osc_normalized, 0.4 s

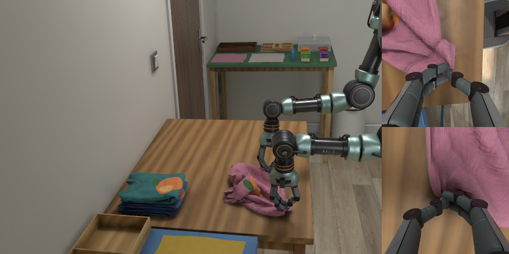R 486 -131 19, 3 21 -98, 99 14 6, 0, tips 0 -1 142, 12 2 143, -12 12 146. L 451 163 46, -4 -13 -99, -97 23 0, 0, tips 0 8 146, 12 -4 147, -12 -5 146. Base. Camera 545 1395 861, 14 -91 -39, -99 -13 -7

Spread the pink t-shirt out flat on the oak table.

[0.000, 0.000, 0.024, 0.000, 0.000, 0.000, 1.00, 0.000, 0.000, 0.000, 0.000, 0.000, 0.000, 0.000, -0.008, 0.002, 0.006, -0.001, 0.023, -0.007, -0.002, 0.007, 0.99, 0.000, 0.000, 0.000, 0.000, 0.000, 0.000, 0.000, 0.000, 0.000, 0.000, 0.000, 0.000]
